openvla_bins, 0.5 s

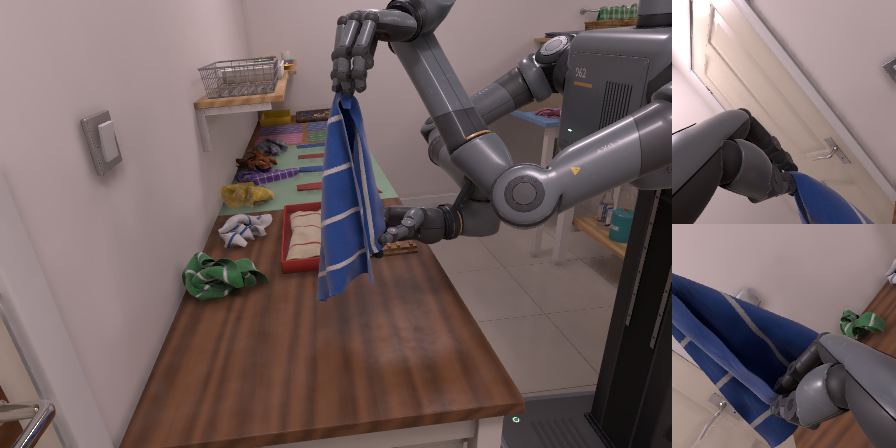R 72 21 712, -55 37 -75, -83 -17 53, 0, tips 17 39 124, 24 51 125, 6 49 125, -13 48 121. L 13 -197 612, -31 95 -6, 57 23 79, 0, tips 16 -38 125, 24 -53 126, 6 -52 126, -13 -48 121. Base. Camera 1325, -8 -91 -41

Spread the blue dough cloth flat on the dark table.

123 121 144 125 84 109 0 128 128 128 128 128 128 128 128 128 128 128 128 128 132 127 131 148 137 0 128 128 128 128 128 128 128 128 128 128 128 128 128 128 128
